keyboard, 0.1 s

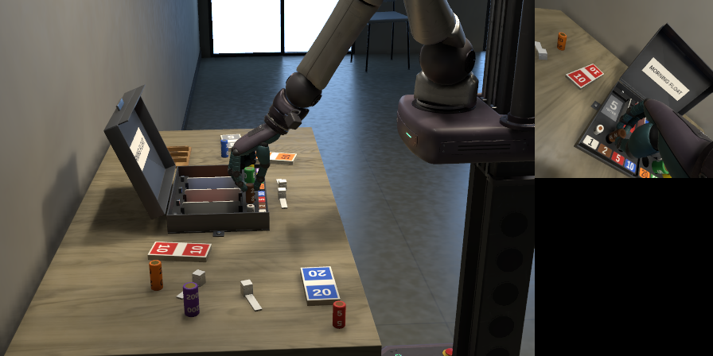R -45 586 1432, -1 100 0, -100 -1 -3, 11, tips 14 35 125, 23 61 125, 6 60 125, -10 43 56, -22 42 51. Base. Camera 671, -1 37 93, 100 1 0

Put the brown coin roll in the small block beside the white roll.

> w1 x11
